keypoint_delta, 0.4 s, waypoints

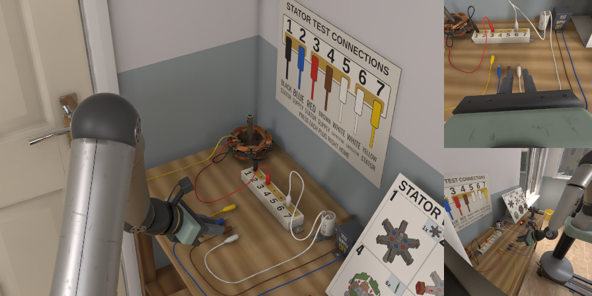R -31 971 996, 69 58 43, 55 -2 -84, 21. Camera 1859, -1 60 80, 100 2 0

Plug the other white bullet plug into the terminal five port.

R500509499498501501498503501
